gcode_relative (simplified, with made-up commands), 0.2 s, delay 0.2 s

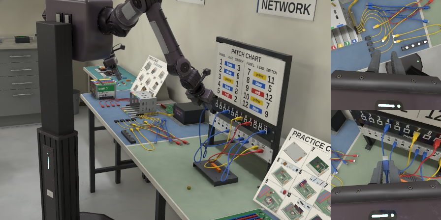R 230 -595 294, 71 0 -70, 0 -100 0, 13. L 350 47 286, 28 -32 -90, -77 -64 -1, 23. Base. Camera -1177 -1419 805, 76 57 -31, 61 -79 4

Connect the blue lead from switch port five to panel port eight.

T1 G91 G1 X4.7 Y-25.4 Z-2.6 A-0.4 B0.1 C-7.9 S0.0
